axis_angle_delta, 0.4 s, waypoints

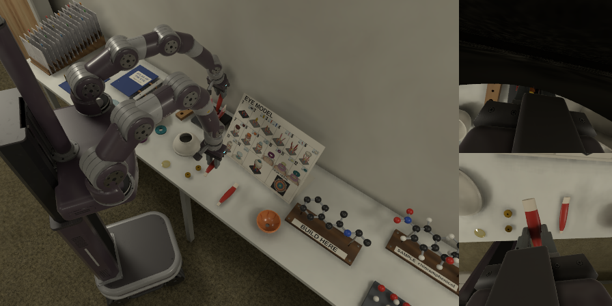R 440 -52 133, 0 0 -100, 62 -79 0, 25. L 616 319 136, 24 15 -96, 52 -86 -1, 23. Base. Camera 162 -811 1275, 25 55 -80, 93 -37 4

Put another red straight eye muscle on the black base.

right position: -0.1 0.2 0.1; rotation: -0.01 0.03 1.00 1.0; gripper: 1.7
left position: -0.1 0.0 0.1; rotation: 0.71 -0.64 0.29 0.2; gripper: 3.2
base: 0.0 0.0 0.0
